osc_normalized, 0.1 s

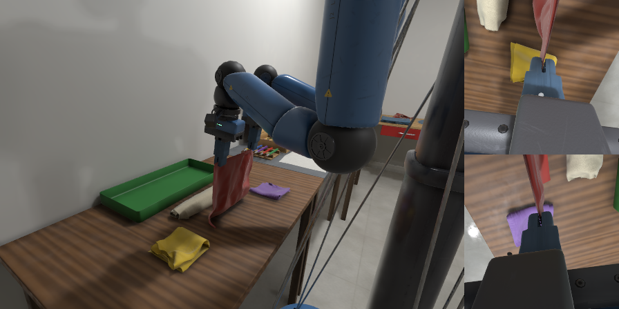R 361 -84 225, 11 1 -99, 99 0 11, 2. L 360 108 224, 11 -1 -99, -99 0 -11, 3. Base. Camera -2 626 456, 50 -80 -32, -84 -54 4

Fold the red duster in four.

[-0.041, -0.003, -0.041, 0.003, 0.012, 0.000, 0.95, -0.040, 0.000, -0.034, -0.004, 0.021, 0.002, 0.96, 0.000, 0.000, 0.000]
